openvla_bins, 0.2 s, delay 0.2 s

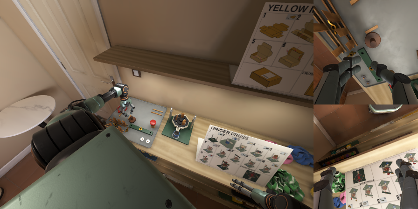R 447 435 509, 17 51 85, -75 -49 44, 126, tips 0 -75 146, 12 74 147, -12 74 147. L -228 74 876, 5 78 62, 80 -41 45, 20, tips 0 19 145, 12 -18 147, -12 -18 147. Base. Head 41 48. Camera 1705, 0 -67 -74

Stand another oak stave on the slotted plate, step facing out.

128 128 128 128 128 128 255 128 128 128 128 128 128 128 128 128 106 133 130 126 110 105 41 128 128 128 128 128 128 128 128 128 128 128 128 128 128
